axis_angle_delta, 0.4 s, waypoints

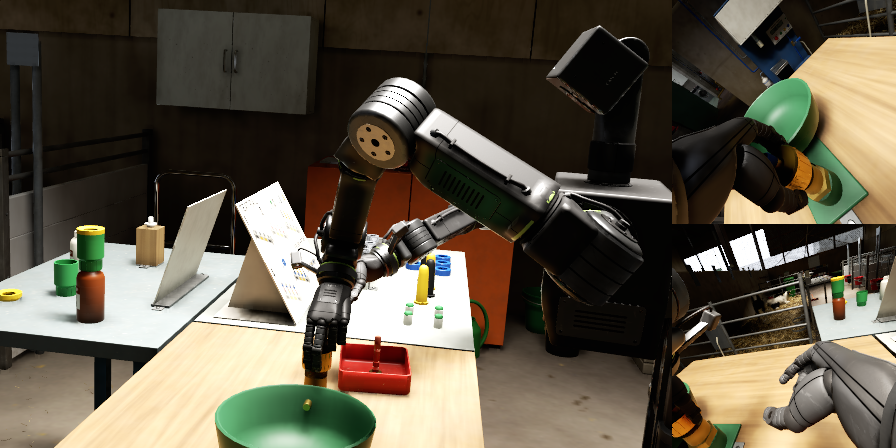R 481 -53 961, 4 82 -57, 100 -5 0, 19, tips 13 17 105, 13 62 106, 5 37 62, -9 34 55, -18 33 50. L 454 127 916, 0 0 -100, 11 -99 0, 46, tips 13 -10 105, 20 -69 106, 5 -68 105, -8 -34 56, -18 -33 50. Base. Camera 122 1198 1339, 28 -94 -18, -95 -29 6

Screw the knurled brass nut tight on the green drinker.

right position: 0.0 0.1 0.0; rotation: -0.95 -0.07 0.32 0.1; gripper: 1.9; thumb: 0.0 0.0 0.0; index: 0.0 0.0 0.0; middle: 0.0 0.0 0.0; little: 0.0 0.0 0.0
left position: 0.0 0.1 0.0; rotation: 0.01 0.01 1.00 5.5; gripper: 2.8; thumb: 0.0 -0.4 0.0; index: 0.0 0.6 0.0; middle: 0.0 0.3 0.0; ring: 0.0 0.0 -0.1; little: 0.0 0.0 0.0
base: 0.0 0.0 0.0
